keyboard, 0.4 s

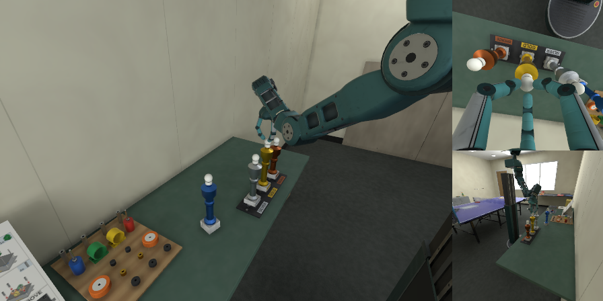R 190 398 876, 0 100 -1, -76 -1 -65, 23, tips 0 -22 153, 17 10 152, -17 10 152. Base. Camera 697, 0 47 88, 100 -1 0

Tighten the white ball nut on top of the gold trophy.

> f2 w1 q44 x1 thumb 0 4 0
